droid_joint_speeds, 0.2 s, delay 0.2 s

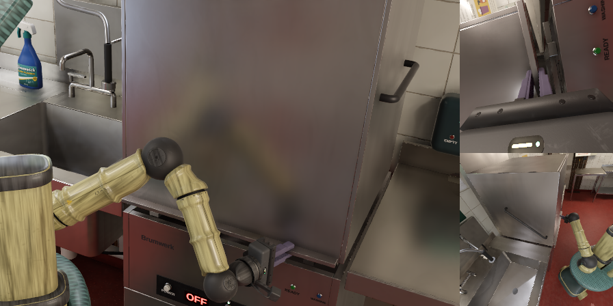R joints 99 53 -37 105 134 95 -51, -128 -611 918, 38 -92 0, 0 0 -100, 12. Torso joints 522. Camera -1192 2 1742, 84 -35 -43, -35 -93 7

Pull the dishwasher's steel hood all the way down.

[0.02, 0.08, 0.03, -0.01, 0.03, 0.03, -0.05, 1.00, 0.000]
